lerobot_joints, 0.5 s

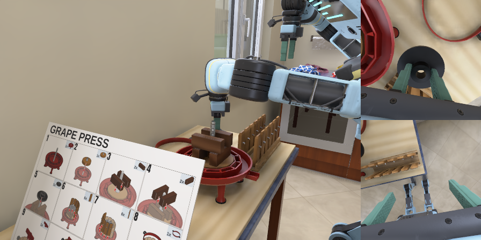R joints 159 32 -89 99 -53 105 -107, 412 -130 1176, 0 0 -100, 0 -100 0, 110. L joints 132 31 -105 87 101 -82 84, 570 168 917, 0 0 -100, 50 -86 0, 38. Torso joints 369. Base. Camera 149 1008 1264, 55 -78 -31, -82 -57 -1
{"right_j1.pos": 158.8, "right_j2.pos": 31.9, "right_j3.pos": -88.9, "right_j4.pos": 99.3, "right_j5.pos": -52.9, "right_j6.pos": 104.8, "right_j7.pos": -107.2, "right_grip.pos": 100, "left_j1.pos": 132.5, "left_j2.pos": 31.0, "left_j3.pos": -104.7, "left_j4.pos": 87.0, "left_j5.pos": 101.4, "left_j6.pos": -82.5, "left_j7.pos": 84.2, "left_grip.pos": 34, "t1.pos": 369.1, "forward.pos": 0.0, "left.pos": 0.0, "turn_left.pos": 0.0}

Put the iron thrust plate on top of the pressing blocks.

{"right_j1.pos": 158.9, "right_j2.pos": 31.9, "right_j3.pos": -88.8, "right_j4.pos": 99.3, "right_j5.pos": -52.8, "right_j6.pos": 104.9, "right_j7.pos": -107.2, "right_grip.pos": 100, "left_j1.pos": 144.2, "left_j2.pos": 44.4, "left_j3.pos": -101.8, "left_j4.pos": 94.0, "left_j5.pos": 107.8, "left_j6.pos": -94.3, "left_j7.pos": 78.9, "left_grip.pos": 25, "t1.pos": 367.6, "forward.pos": -0.1, "left.pos": 0.1, "turn_left.pos": 0.0}
